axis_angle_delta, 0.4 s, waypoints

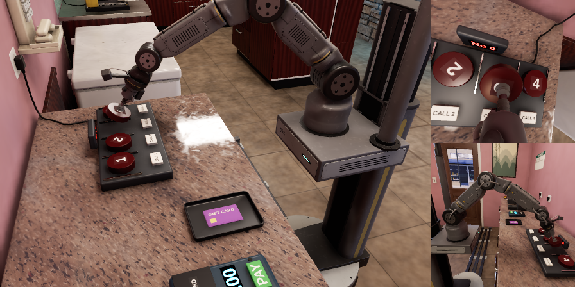R 706 -142 98, 53 -12 -84, 36 -86 35, 0. Base. Camera 709 849 618, -25 -79 -56, -95 30 1

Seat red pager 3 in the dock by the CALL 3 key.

position: 1.4 -0.5 -2.5; rotation: 0.24 0.97 0.00 16.8
base: 0.0 0.0 0.0
